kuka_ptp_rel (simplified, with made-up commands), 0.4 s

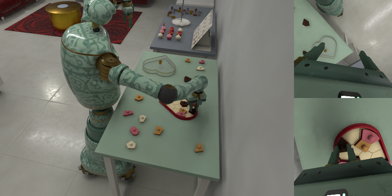R joints 84 53 -94 80 -121 90 101, 520 -373 904, -1 -1 -100, -98 18 1, 24. L joints 169 60 -137 123 164 -113 86, 334 300 1220, 0 0 -100, 0 100 0, 110. Torso joints 358. Base. Camera -114 -1129 1842, 29 68 -67, 92 -38 1

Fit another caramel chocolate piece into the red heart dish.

R: PTP_REL {A1 3.14, A2 4.69, A3 -0.28, A4 3.03, A5 0.22, A6 2.96, A7 -5.37}
R: GRIP(37.5)
L: PTP_REL {A1 0.00, A2 -0.07, A3 0.04, A4 0.02, A5 0.02, A6 0.05, A7 0.03}
